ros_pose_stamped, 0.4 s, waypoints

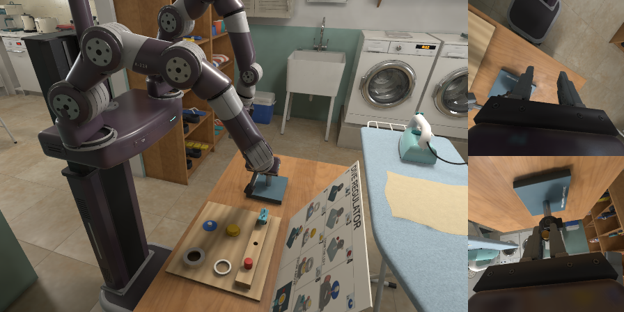R 485 71 941, -1 71 -71, -100 0 0, 17. L 325 188 1005, -27 0 -96, -37 92 10, 46. Base. Camera 621 -679 1453, -27 81 -52, 95 32 1
right_pose: {position: {x: 0.4849, y: 0.0705, z: 0.9407}, orientation: {x: -0.654, y: 0.652, z: 0.273, w: 0.270}}
right_gripper: {position: 0.0171}
left_pose: {position: {x: 0.3251, y: 0.1885, z: 1.0047}, orientation: {x: 0.193, y: -0.971, z: -0.025, w: 0.137}}
left_gripper: {position: 0.0456}
base: {forward: 0.0000, left: 0.0000, turn_left: 0.000}

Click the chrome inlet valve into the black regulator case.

right_pose: {position: {x: 0.4822, y: 0.0757, z: 0.9118}, orientation: {x: -0.656, y: 0.651, z: 0.270, w: 0.270}}
right_gripper: {position: 0.0001}
left_pose: {position: {x: 0.3253, y: 0.1885, z: 1.0046}, orientation: {x: 0.193, y: -0.971, z: -0.025, w: 0.137}}
